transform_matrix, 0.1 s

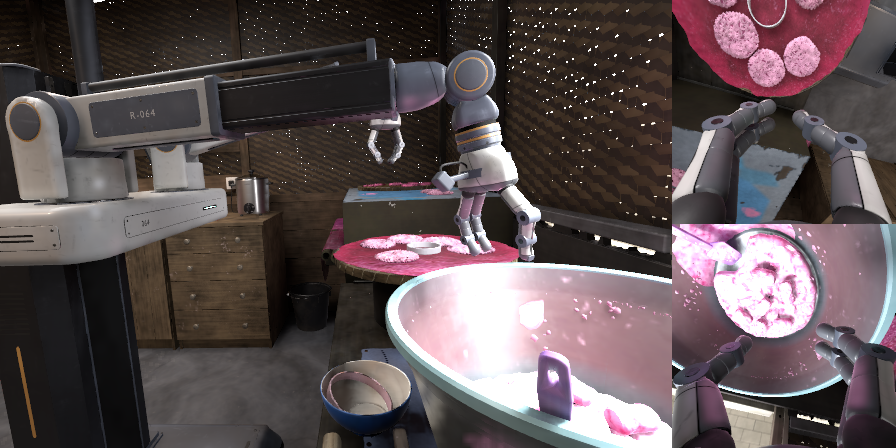R 755 -262 916, 21 -2 -98, -38 92 -10, 70, tips 0 -44 144, 12 43 145, -12 43 145. L 635 302 1070, -1 0 -100, -97 -25 1, 18, tips 0 18 145, 12 -17 146, -12 -17 147. Camera 548 -777 1036, -7 99 -15, 100 6 -4
right matrix: -0.904 -0.375 0.205 0.755 -0.388 0.921 -0.024 -0.262 -0.180 -0.101 -0.978 0.916; gripper: 0.070; thumb: 0.000 -0.044 0.144; index: 0.012 0.043 0.145; middle: -0.012 0.043 0.145
left matrix: 0.247 -0.969 -0.009 0.635 -0.969 -0.247 -0.001 0.302 -0.002 0.009 -1.000 1.070; gripper: 0.018; thumb: 0.000 0.018 0.145; index: 0.012 -0.017 0.146; middle: -0.012 -0.017 0.147

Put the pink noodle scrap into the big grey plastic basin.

done
